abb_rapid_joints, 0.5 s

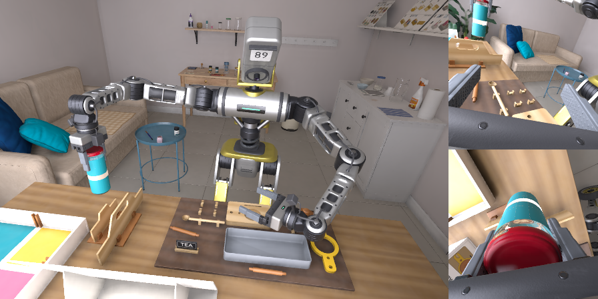R joints 119 69 -116 73 -80 92 99, 455 -503 241, 3 1 -100, -99 13 -2, 65. L joints 71 33 -95 62 -5 83 -112, 451 56 183, -40 -92 0, -92 40 0, 110. Torso joints 385. Base. Camera 1109 69 720, -87 -15 -48, -19 98 4
T_ROB_R: MoveAbsJ [118.5,69.1,-116.3,72.7,-80.1,92.0,99.0], vmax, fine, tool0;
T_ROB_R: g_MoveTo 65.5;
T_ROB_L: MoveAbsJ [70.6,33.2,-95.1,62.2,-4.5,82.8,-111.5], vmax, fine, tool0;
T_ROB_L: g_MoveTo 110.0;
Set_torso [384.5];
Set_base [0.0,0.0,0.0];

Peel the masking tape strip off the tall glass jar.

T_ROB_R: MoveAbsJ [123.0,66.4,-112.8,80.2,-77.4,98.1,68.5], vmax, fine, tool0;
T_ROB_R: g_MoveTo 56.0;
Set_base [-0.1,0.0,0.0];
